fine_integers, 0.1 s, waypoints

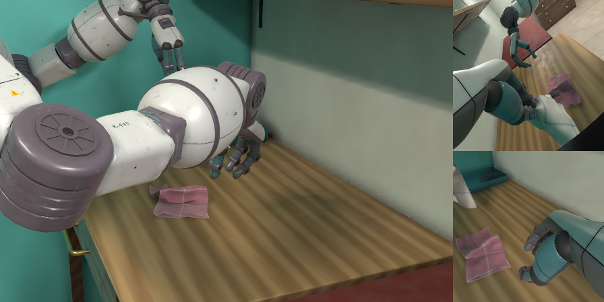R 642 -69 139, -29 30 -91, 85 52 -10, 36, tips 22 30 153, 30 86 155, 6 87 154. L 606 277 269, 13 -5 -99, -16 99 -7, 0, tips 20 -46 154, 31 -62 155, 6 -59 154. Base. Camera 288 -1158 543, 30 91 -30, 95 -31 1
64176,-6862,13880,-13524,-23651,-1688,3595,2159,2979,15344,2995,8574,15466,559,8655,15449,60604,27661,26869,-2460,30072,-856,0,1992,-4581,15427,3055,-6180,15470,629,-5946,15371,0,0,0

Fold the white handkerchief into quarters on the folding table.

65093,-2294,13931,-12073,-22727,-2374,3391,2155,3014,15352,2995,8507,15469,558,8547,15403,58236,27067,27671,55,29946,-1006,50,2606,-8729,13535,2780,-3558,14227,687,-4859,14810,1,-13,0
